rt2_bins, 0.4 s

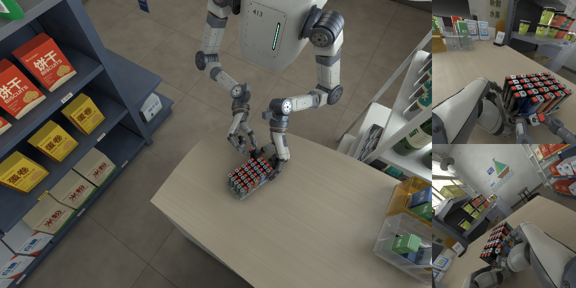R 428 159 76, 35 91 -20, 93 -36 -2, 10, tips 13 29 125, 15 64 125, 7 44 68, -10 41 61, -21 40 55. L 437 222 15, 66 -23 -72, -34 -94 0, 52, tips 15 -2 125, 15 -91 126, 6 -45 62, -10 -43 56, -22 -42 51. Camera 801 283 833, -38 -28 -88, -55 83 -2

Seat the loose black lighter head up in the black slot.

0 129 130 128 119 131 128 255 128 128 128 128 128 128 128 128 128 128 128 128 128 128 128 128 128 128 128 128 128 159 128 128 128 128 128 128 128 128 128 128 128 128 128 128 128
